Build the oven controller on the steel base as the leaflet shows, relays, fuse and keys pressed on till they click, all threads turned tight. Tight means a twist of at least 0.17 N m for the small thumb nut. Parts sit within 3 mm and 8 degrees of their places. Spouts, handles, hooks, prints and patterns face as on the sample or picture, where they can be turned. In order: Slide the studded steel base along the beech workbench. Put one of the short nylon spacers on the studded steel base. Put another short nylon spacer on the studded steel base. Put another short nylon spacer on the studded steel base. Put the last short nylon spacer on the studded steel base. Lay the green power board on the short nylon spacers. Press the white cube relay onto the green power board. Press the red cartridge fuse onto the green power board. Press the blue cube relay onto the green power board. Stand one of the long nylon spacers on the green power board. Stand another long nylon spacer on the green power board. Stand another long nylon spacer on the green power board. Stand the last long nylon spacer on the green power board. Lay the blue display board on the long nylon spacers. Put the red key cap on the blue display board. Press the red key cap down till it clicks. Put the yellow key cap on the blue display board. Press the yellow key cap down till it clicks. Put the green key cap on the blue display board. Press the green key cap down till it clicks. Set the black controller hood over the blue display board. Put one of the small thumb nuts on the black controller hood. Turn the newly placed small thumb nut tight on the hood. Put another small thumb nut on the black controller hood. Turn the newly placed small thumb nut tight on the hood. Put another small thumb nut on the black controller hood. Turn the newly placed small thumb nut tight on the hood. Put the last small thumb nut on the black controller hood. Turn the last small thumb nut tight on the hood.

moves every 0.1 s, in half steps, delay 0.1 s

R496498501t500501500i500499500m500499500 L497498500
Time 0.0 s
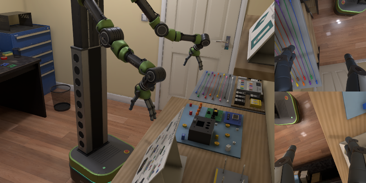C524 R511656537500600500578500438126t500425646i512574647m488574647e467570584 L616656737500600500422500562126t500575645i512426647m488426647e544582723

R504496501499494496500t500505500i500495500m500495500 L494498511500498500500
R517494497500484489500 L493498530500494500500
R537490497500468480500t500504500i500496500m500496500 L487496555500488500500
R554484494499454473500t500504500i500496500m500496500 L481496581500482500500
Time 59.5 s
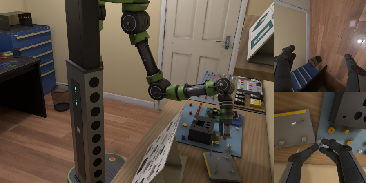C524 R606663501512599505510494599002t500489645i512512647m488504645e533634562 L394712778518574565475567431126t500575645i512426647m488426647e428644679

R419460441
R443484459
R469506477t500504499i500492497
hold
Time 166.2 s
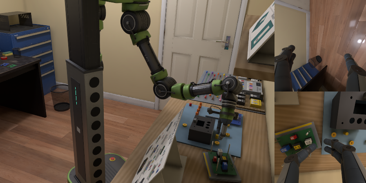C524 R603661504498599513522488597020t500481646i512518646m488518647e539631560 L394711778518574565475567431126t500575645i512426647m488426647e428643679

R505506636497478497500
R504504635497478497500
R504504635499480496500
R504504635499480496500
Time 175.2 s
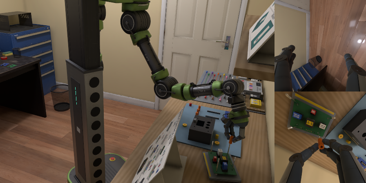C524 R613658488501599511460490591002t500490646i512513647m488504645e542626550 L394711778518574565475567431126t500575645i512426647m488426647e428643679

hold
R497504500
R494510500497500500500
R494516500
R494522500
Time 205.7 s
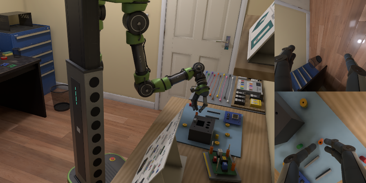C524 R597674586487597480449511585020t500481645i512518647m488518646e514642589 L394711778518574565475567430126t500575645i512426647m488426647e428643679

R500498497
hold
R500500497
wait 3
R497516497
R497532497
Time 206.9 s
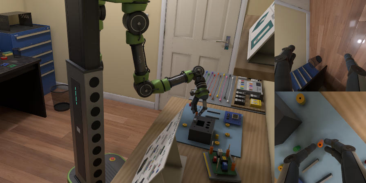C524 R597681586487597480449511586020t500481645i512518647m488518646e513642589 L394711778518574565475567430126t500575645i512426647m488426647e428643679

hold
Rt500504500i500496500m500496500
Ri500495500m500495500
Rt500504500i500495500
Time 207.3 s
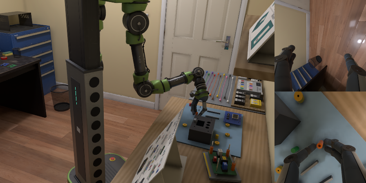C524 R597681586487597480449511585017t500483645i512517647m488516647e513642589 L394711778518574565475567430126t500575645i512426647m488426647e428643679

Rt500505500i500495500m500495500
Ri500495500m500495500
Rt500505500i500495500m500495500
Rt500499500i500500499m500495500
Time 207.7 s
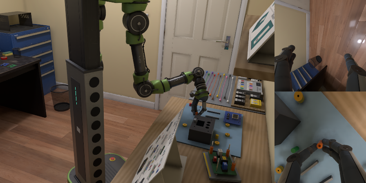C524 R597681586487597480449511585007t500487646i512512647m488511647e513642589 L394711778518574565475567430126t500575645i512426647m488426647e428643679

Ri500500499m500495500
Rt500502499i500497499m500499500
Rt500507498i500494499m500499499
Rt500508497i500493498m500498498
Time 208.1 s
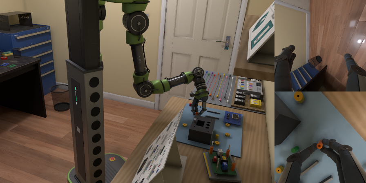C524 R597681586487597480449511585005t500487645i512512647m488507647e513642589 L394711778518574565475567430126t500575645i512426647m488426647e428643679

Rt500506498
hold
hold
R499484498i500492497
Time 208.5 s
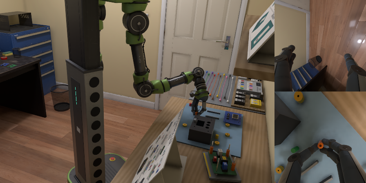C524 R597681586487597480449511585002t500489645i512512647m488505645e513642589 L394711778518574565475567430126t500575645i512426647m488426647e428643679

R500468497
R501440492
R500422482501502502500
R497418460
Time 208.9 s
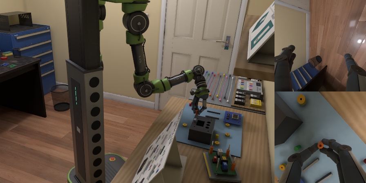C524 R597675585487597480449511585002t500489645i512512647m488505645e515642589 L394711778518574565475567430126t500575645i512426647m488426647e428643679

R497428439
R496450410500504503500
R496468389500506503500
R495480374500508503500
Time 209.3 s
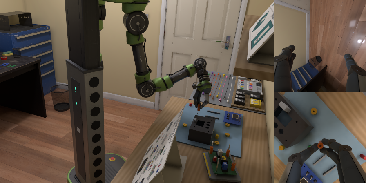C524 R597664574486597481451510587002t500489645i512512647m488505645e517642587 L394711778518574565475567430126t500575645i512426647m488426647e428643679

R496486368500506500500
R494488366500506500500
R493488365500506500500
R493488365501506502500
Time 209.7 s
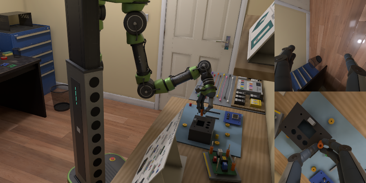C524 R596661552484597482454509589002t500489645i512512647m488505645e518642583 L394711778518574565475567430126t500575645i512426647m488426647e428643679

R495488364500506503500
R496488365498506501500
R495488366498506501500
R495488366500506500500
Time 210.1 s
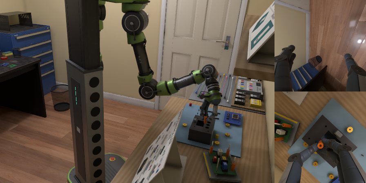C524 R595659528482597484458507590002t500489645i512512647m488505645e523640577 L394711778518574565475567431126t500575645i512426647m488426647e428643679

R493486365500506500500
R493488365500506500500
R493488365500506500500
R496488365500506500500
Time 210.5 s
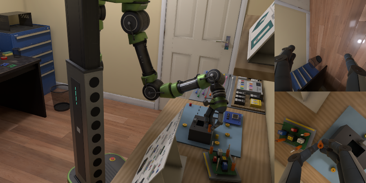C524 R595657505481597485461506592002t500489645i512512647m488505645e530637567 L394711778518574565475567431126t500575645i512426647m488426647e428643679

R494486366501508502500
R494486366
R493488368498506501500
R494492375498506501500
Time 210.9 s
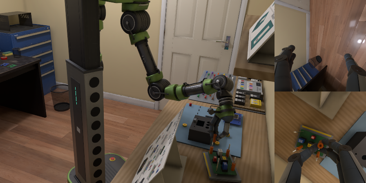C524 R594655482479597487465505593002t500489645i512512647m488505645e536630554 L394711778518574565475567431126t500575645i512426647m488426647e428643679

R495496388500506500500
R495508422500504500500
R497518457
R498518486t500503499
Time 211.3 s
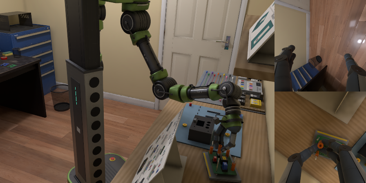C524 R593656463478597488468504595002t500489645i512512647m488505645e540624545 L394711778518574565475567431126t500575645i512426647m488426647e428643679

hold
hold
hold
hold
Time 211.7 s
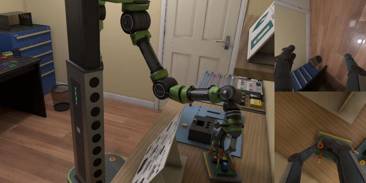C524 R593658462478597488468505595002t500489645i512512647m488505645e540624545 L394711778518574565475567431126t500575645i512426647m488426647e428643679

hold
hold
R497496503
hold
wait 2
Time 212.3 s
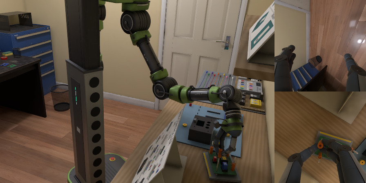C524 R593657463478597488468505595002t500489645i512512647m488505645e540624545 L394711778518574565475567431126t500575645i512426647m488426647e428643679

R497506500502500499500
R496512498503500500500
R496518498
R497520500
R497536500
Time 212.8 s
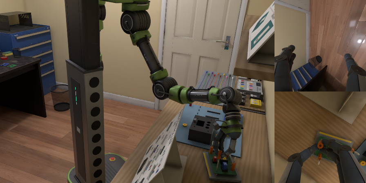C524 R593660462478597489468504595002t500489645i512512647m488505645e540624545 L394711778518574565475567431126t500575645i512426647m488426647e428643679

R496554501
R497568500
R498572501
R498560501
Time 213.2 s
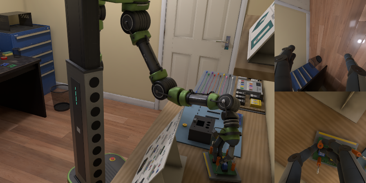C524 R593671462478597489468503595002t500489645i512512647m488505645e539625546 L394711778518574565475567431126t500575645i512426647m488426647e428643679

R497542503t500503499i500493497
R498520501t500501500i500498499
Rt500499500i500501500m500501500
R498500501t500498500i500502500m500503500
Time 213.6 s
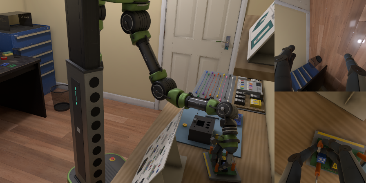C524 R593676463478597489468504595004t500488645i512513647m488505645e538626546 L394711778518574565475567431126t500575645i512426647m488426647e428643679

Rt500497500i500503500m500504500
Rt500496500i500504500m500505500
R497498500t500496500m500507501
Ri500501499m500507501
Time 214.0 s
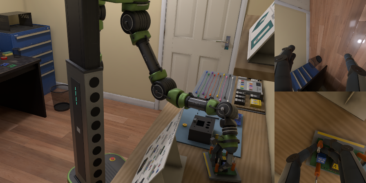C524 R593677463478597489468504595012t500484645i512517647m488510645e538626546 L394711778518574565475567431126t500575645i512426647m488426647e428643679

Rm500506501
hold
Rm500502501
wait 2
R498482501
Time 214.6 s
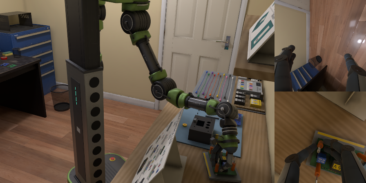C524 R593677463478597489468504595016t500483645i512516646m488516647e538626546 L394711778518574565475567431126t500575645i512426647m488426647e428643679

R498464501
R500432503
R501410504502502499500t500496500i500504500m500504500
R506402516t500487500i500513500m500513500
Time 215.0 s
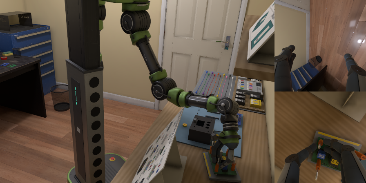C524 R593667463478597489468504595018t500482645i512517646m488517647e539625546 L394711778518574565475567431126t500575645i512426647m488426647e428643679

R512412529502506496500t500480500i500520500m500520500
R522436552502508496500t500480500i500521500m500521500
R534458572502512493500i500514500
R545484594503516492500
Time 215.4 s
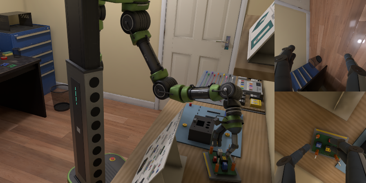C524 R597655470481598491472504596061t500461646i512538647m488538647e541625548 L394711778518574565475567431126t500575645i512426647m488426647e428643679

R552504608505518490500
R556516618505520490500m500501500
R556520621504520489500
R556522621504520489500
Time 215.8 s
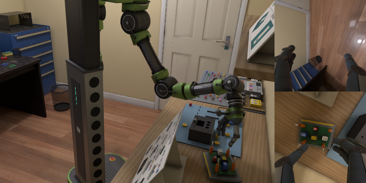C524 R607657490486599494484503599065t500458646i512541647m488541647e543627556 L394711778518574565475567431126t500575645i512426647m488426647e428643679

R556522621504520489500
R557522620504522489500
R559522621504522489500
R559522621502520487500
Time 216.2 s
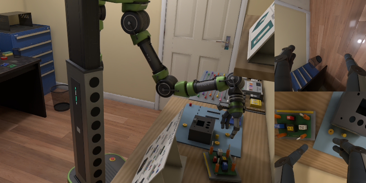C524 R617661511492600497496502600065t500458646i512541647m488541647e545629564 L394711778518574565475567431126t500575645i512426647m488426647e428643679

R557522623501520489500
R556522621501520489500
R556520621501520489500
R557520620502520487500
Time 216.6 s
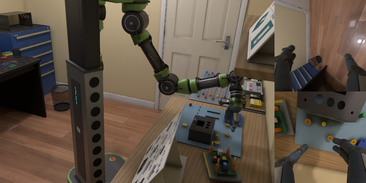C524 R628665532499600498509502600065t500458646i512541647m488541647e548629572 L394711778518574565475567430126t500575645i512426647m488426647e428643679

R556520621502520487500
R559522621499520487500
R557522623499520487500
R557522623499520487500
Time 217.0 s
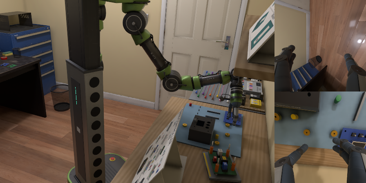C524 R638669554506600497521501598065t500458646i512541647m488541647e554626580 L394711778518574565475567430126t500575645i512426647m488426647e428643679

R557520620499520487500
R555520617498520489500
R552518611499520490500
R541514589501516492500
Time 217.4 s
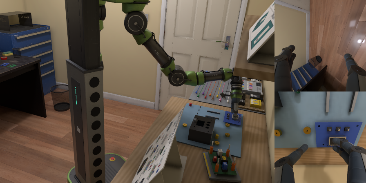C524 R648673574512599495533501595065t500458646i512541647m488541647e561620589 L394711778518574565475567430126t500575645i512426647m488426647e428643679

R529510563500510494500
R514504531499506496500
R505500512
hold
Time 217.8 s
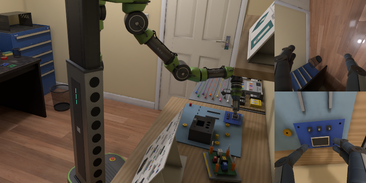C524 R652674582514599494538501593065t500458646i512541647m488541647e565616593 L394711778518574565475567430126t500575645i512426647m488426647e428643679

hold
hold
R499516498
R499532498503498500500
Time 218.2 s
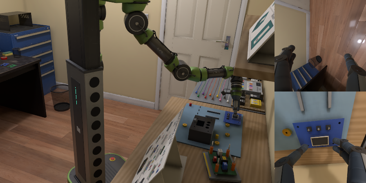C524 R652675582515599494538500593065t500458646i512541647m488541647e565616593 L394711778518574565475567430126t500575645i512426647m488426647e428643679

R499540498
R499534498
R499520498
hold
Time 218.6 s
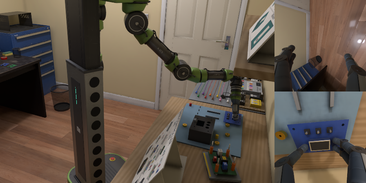C524 R653681582514599495537499593065t500458646i512541646m488541647e566616592 L394711778518574565475567430126t500575645i512426647m488426647e428643679

R497502500
Rt500504500m500496500
Rt500512500m500488500
Rt500512500m500488500
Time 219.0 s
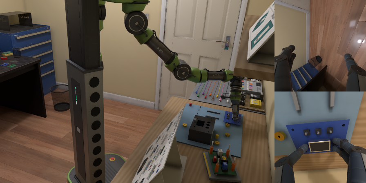C524 R653681583515599495537499593059t500462646i512540646m488537647e566616592 L394711778518574565475567430126t500575645i512426647m488426647e428643679

Rt500501500i500497500m500499500
Rt500503499i500493500m500500499
Rt500507498i500489499m500495498
Rt500506499i500491500m500496499
Rt500506499
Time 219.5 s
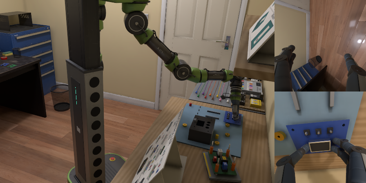C524 R653681583515599495537499593053t500465645i512536646m488534646e566616592 L394711778518574565475567430126t500575645i512426647m488426647e428643679

Rt500507499i500497500m500495499
Rt500508499i500497500m500493499
Rt500509499i500496500m500492499
R497488497
R495474491t500511498i500494500m500491499
R485460468499498498500t500511498i500493500m500489499
R470456439499496498500t500512497i500492499m500488498
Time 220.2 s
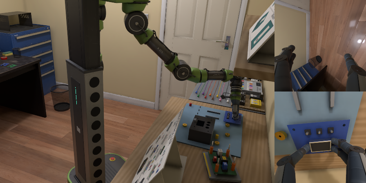C524 R653679582515599495537499593052t500466645i512535647m488535646e564617592 L394711778518574565475567430126t500575645i512426647m488426647e428643679

R455458409500492500500
R446464390500490500500t500514497i500491498m500486497
R444468382500490500500
R444472379500490500500t500515497i500489498m500485497
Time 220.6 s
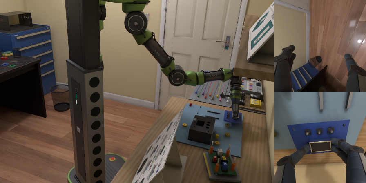C524 R645672566515599496532499595051t500467645i512535647m488534646e555625584 L394711778518574565475567431126t500575645i512426647m488426647e428643679

R444472382498490501500t500516496
R444472382498490501500t500517496i500488498m500484497
R443470380498490501500
R443470380500490500500t500519495i500487497m500482496
